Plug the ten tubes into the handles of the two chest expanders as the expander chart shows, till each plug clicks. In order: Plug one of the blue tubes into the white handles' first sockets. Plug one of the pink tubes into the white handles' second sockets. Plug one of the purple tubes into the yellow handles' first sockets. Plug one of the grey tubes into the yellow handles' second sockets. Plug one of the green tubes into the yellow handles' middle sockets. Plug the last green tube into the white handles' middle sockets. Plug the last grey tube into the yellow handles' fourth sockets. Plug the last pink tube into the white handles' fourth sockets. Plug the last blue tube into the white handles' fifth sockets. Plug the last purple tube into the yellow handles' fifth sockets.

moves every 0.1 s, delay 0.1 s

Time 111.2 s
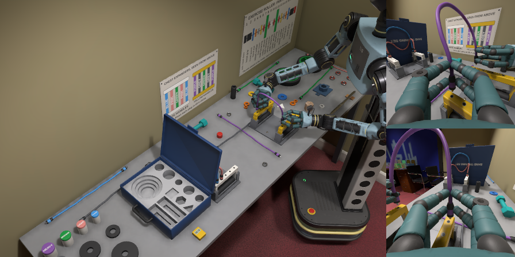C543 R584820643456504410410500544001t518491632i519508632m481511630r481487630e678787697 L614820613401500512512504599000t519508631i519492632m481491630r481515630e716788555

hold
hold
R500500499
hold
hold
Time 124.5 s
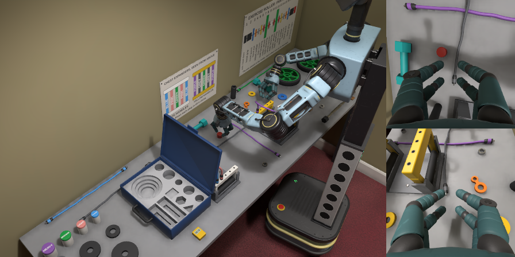C543 R603843687461571442423510563018t518483631i519517631m481517631r481483631e695777707 L536835607505597525578512439024t519520631i519480631m481479631r481520631e581763538

R506510498504498494500 L492514488487504502500
R505507498 L496510492491503501500
R503503499501499498500 L499505496
L500502498
R500500500
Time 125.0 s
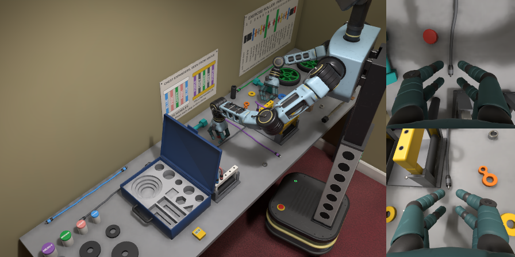C543 R605848687470578445422514561018t518483631i519517631m481517631r481483631e692777707 L532842601504600504574500432024t519520631i519480631m481479631r481520631e579764545

hold
hold
R500504497500500501500 L501504499
R499509493499501502500 L501510499500500501500
R496516488 L501519498
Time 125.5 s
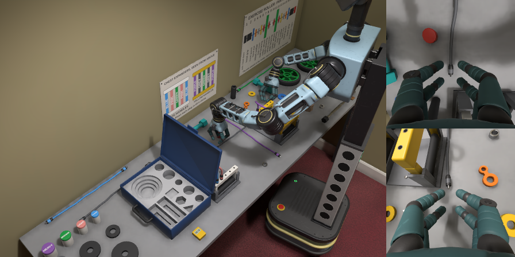C543 R605849686471578445422514561018t518483631i519517631m481517631r481483631e691777707 L531843601503600504573500432024t519520631i519480631m481479631r481520631e579764545

R494521484499501502500 L500526498500499501500
R493522483499501502500 L501528499
R494521484 L501526500
R497522485m500506503 L501520501
R499521487m500510506r500499501 L500514500
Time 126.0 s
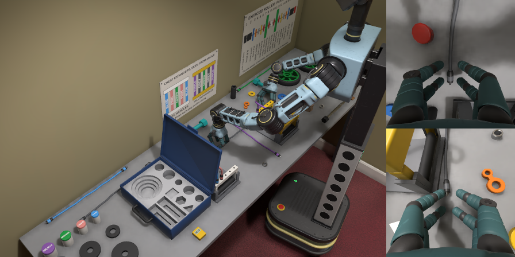C543 R602854682467576444422512562019t518483631i519517631m481509626r481483630e688780703 L532853600503600503574500433024t519520631i519480631m481479631r481520631e580768550

R499501501500500500500t500499500i500501500m500513508r500498502 L499499501500500500500
R499501501m500516509r500498503 L498495501
Rm500517509 L498495500
Rm500521508r500499502
Rm500524508
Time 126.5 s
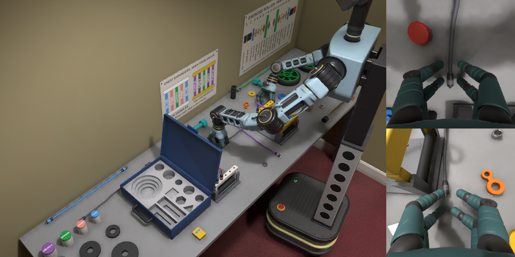C543 R601854682468577445422512562020t518482631i519518631m481507627r481481631e688780703 L531855600503600503574500433024t519520631i519480631m481479631r481520631e581768551

Rm500526508r500501500
R500502499m500527507r500501499
R500502499m500529507
R500501500m500530506
R501501500m500530505
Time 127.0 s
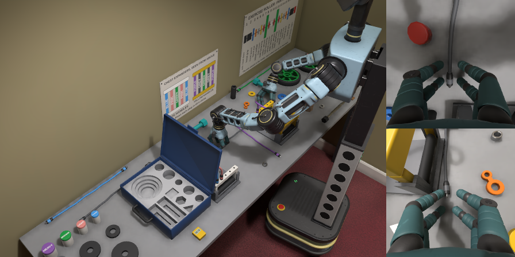C543 R601854682467577445422511562020t518482631i519518631m481511630r481482632e688780703 L532855600503600503574500433024t519520631i519480631m481479631r481520631e581768551

R501501500m500529504
R501501500m500527502
R501501500
R501501500m500520501
R502500500m500515501
